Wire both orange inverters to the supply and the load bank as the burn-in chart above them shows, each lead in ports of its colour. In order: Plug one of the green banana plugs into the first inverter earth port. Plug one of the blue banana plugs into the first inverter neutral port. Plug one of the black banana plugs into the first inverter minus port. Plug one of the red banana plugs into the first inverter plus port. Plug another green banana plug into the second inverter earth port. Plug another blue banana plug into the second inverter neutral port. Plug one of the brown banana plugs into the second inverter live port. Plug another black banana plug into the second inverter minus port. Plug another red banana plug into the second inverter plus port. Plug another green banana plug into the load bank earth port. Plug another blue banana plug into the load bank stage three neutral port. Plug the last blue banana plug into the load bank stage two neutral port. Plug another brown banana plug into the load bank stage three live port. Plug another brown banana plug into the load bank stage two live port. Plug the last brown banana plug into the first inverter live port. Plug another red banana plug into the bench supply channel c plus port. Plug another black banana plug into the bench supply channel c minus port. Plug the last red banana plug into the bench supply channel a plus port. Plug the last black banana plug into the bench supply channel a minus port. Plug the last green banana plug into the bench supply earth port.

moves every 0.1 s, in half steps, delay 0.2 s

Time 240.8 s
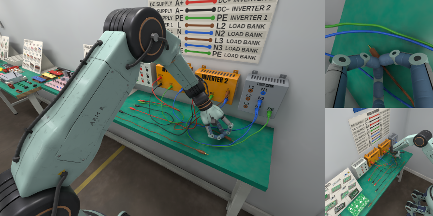C536 R560625364552579466434562542001t500494631i510503633m491504633e487518337

R479476506499486502500
R492486504
R499496502
hold
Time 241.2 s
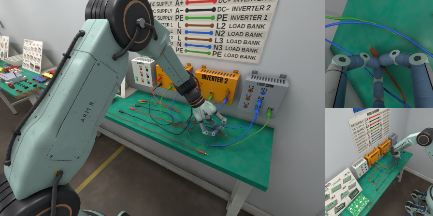C536 R555620366555579472430562535001t500494631i510503633m491504633e481511335

hold
hold
R498474499504498498500
R497444497507498495500
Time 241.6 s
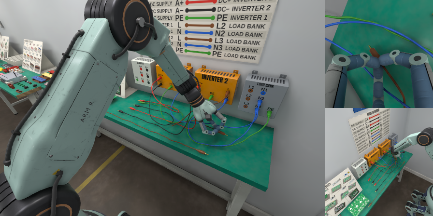C536 R554620366555579472429562534001t500494631i510503633m491504633e481511335

R498414493512496492500
R499398492516492490500
R503398490518476491500
R512412489518460491500
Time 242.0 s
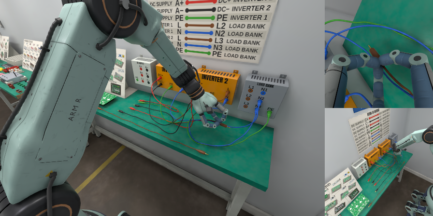C536 R554606366559578479431562537001t500494631i510503633m491504633e477504329

R522442489515452492500t500508495i485494489m515493489
R528464492511448493500
R532482496507448495500t500509493i484493487m517492486
R534488497507452495500t500510492i482492485m518490484
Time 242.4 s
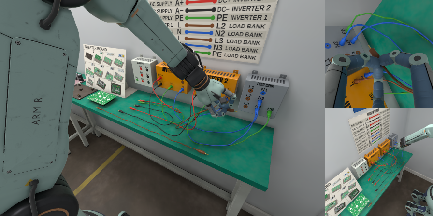C536 R558589364566574508426564522001t500494631i510503633m491504633e467491313

R528492497505460494500t500511491i481492484m519490483
R525492498505468494500
R524492499505470494500t500509493i483493486m517491485
R524490499505470494500t500507495i486494489m515492489
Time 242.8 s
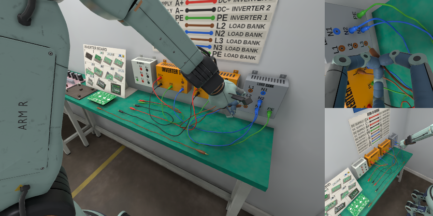C536 R564586364563571533425567499001t500495631i510503633m491504633e468489307

R528488500505466491500
R533488501507462488500
R537486502509454486500
R537492505509450486500t500509493i484494487m516492486
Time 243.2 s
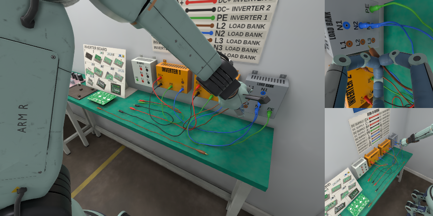C536 R570584365557566550432571484001t500494631i510503633m492504633e471490305

R538512511510450488500t500510492i482493486m518491485
R537536515509452492500t500511491i481492484m519490483
R527558515504466498500
R520570514502482504500
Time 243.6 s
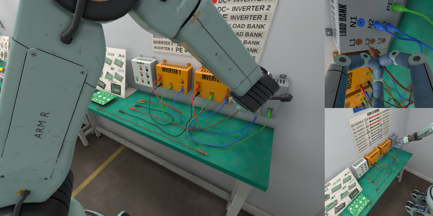C536 R577584367542558570447578467000t500494631i509503633m492504633e484495305

R511558512501494506500t500510492i483493486m518491485
R506542508501500506500t500508494i486494489m515493488
R502522504500500503500
R499508502
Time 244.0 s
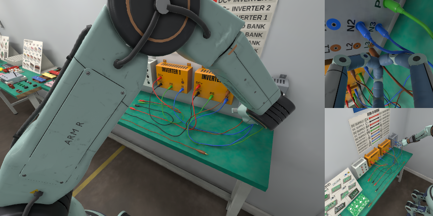C536 R581596370529557576452578460000t500495631i509503633m491504633e498506307

hold
hold
hold
R498488496
R497480495
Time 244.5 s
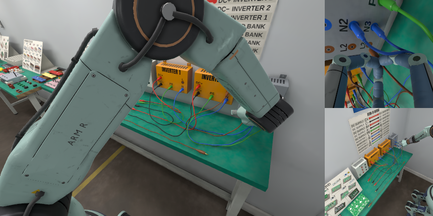C536 R581599371528558577451577460000t500494632i509503633m492504633e499507307

R498484496
hold
R500498500
hold
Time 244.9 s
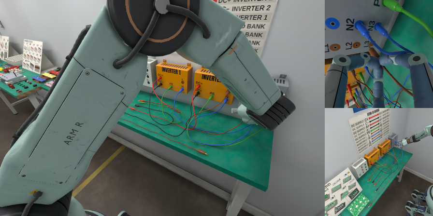C536 R581596370529558577451577460000t500494631i509503633m492504634e498506307

hold
hold
R498490496
R497480495
R498484496
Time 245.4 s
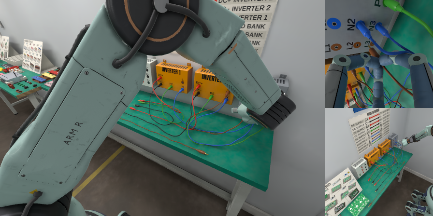C536 R580596370528558577451577460000t500494631i509503633m492504634e497505307

hold
hold
R500500500
hold
R500510503
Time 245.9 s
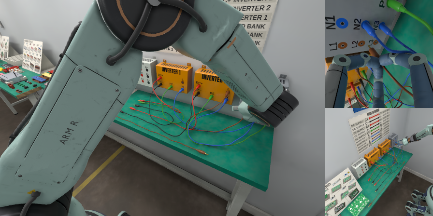C536 R580593369528558577451577460000t500494631i509503633m492504634e496504306

R501520508500502503500
R504524511
R502522510502502501500
R502522510
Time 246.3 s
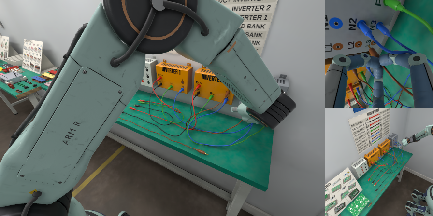C536 R580596370528558576449577461000t500494631i509503633m492504634e497505307

R502522510502502501500
R501516508
R499506507
R499502507
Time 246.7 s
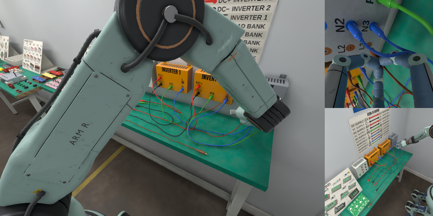C536 R581600372529557577448577462000t500494631i509503633m492504634e499508308

R501502506
R499504507
R498504509
R502502510
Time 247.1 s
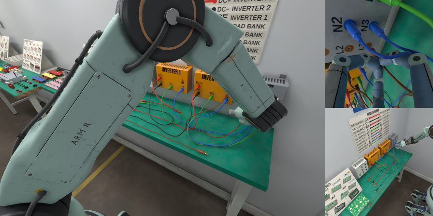C536 R581601373529557577448577462000t500494631i509503633m492504634e500509309

R505502509i485494488m516492487
R505500507t500510493i483493486m517491485
Rt500511492i482492485m519490484
R502502504i481491484m520490483
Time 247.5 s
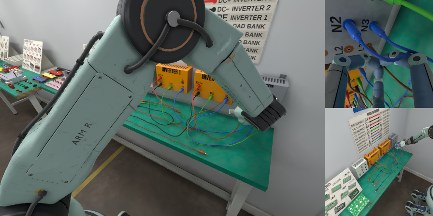C536 R581602375529557577448577462000t500495631i509503633m492504634e500509310

Rt500511491
hold
hold
R505500507
R507500511
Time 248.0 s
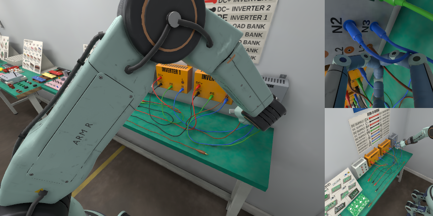C536 R581602375529557577448577462000t500495631i509503633m492504634e500509310

R507502514
R509502518
R510500519
R512500520
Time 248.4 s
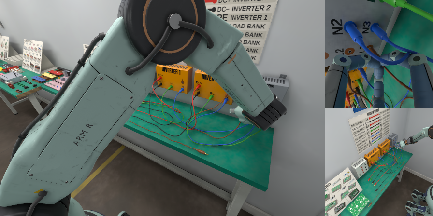C536 R582602376529558576448577462000t500495631i509504633m492505634e501510310

R513502521
R510502519
hold
hold
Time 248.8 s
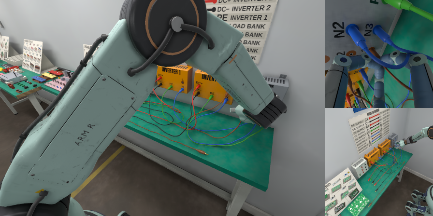C536 R583601377529558576448577462000t500496630i509505633m492506633e501511311

R504502508t500509493m519487483
R498502499t500504496i486492488m514490488
Rt500495500i496498495m503497495
R498502499t500489502i504503499m495502499
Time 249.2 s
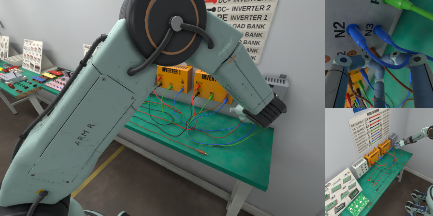C536 R583601377529558576448577462000t500496630i509505634m492506634e501510311

R495496496t500489503i505505500m494504500
R492492488t500492502i506506500m493505501
R487492479i505504501m496502501
R482494469i503503500m499501500
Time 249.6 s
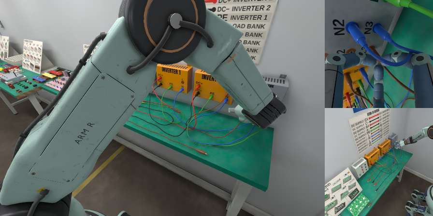C536 R582601376529557577448577462012t500485633i512507632m488507632e500510310

R475488461
R473482457i500500501m501500500
R474470463501500498500i499498500
R475462471500506500500i498498500
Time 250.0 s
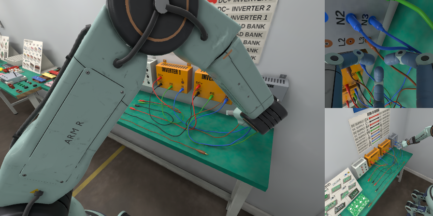C536 R577599369529557577448577462019t500484632i516510632m486509633e497506307

R462466474492524509500
R445478472485542518500
R432500475481552520500
R426518480481554523500
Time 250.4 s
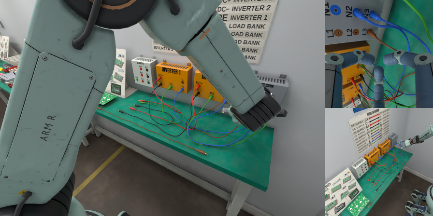C536 R570592362536561571441574467017t500483633i514508632m486508633e487497304

R425532484482550522500
R429538485482546519500
R438536487483540514500
R442534491484534510500
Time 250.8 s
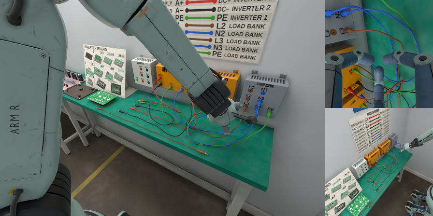C536 R554597357548575546421560486016t500483633i514508632m486508633e470489303

R447536492485532506500
R445542491485532503500
R434554489480540499500
R428562490475546495500
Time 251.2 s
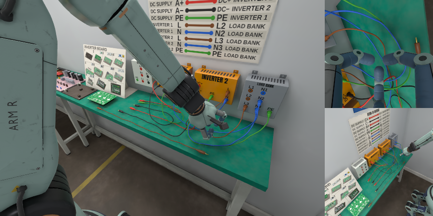C536 R542604354552582524416554502016t500483633i514508632m486508633e464487305

R442562491475544490500
R467558493479534488500
R485550496485520493500
R498538496492508501500
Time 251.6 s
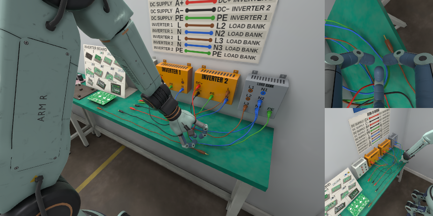C536 R529616351560580493422560518016t500483633i514508632m486508633e465492316

R503520497
R501506498499500502500
hold
hold
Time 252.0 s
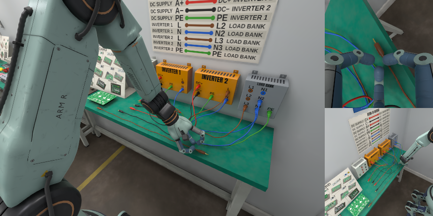C536 R529623350560579485424562520016t500483633i514508632m486508633e469498325

R508512499
R517526498500502500500
R516528500
R508522499500502500500
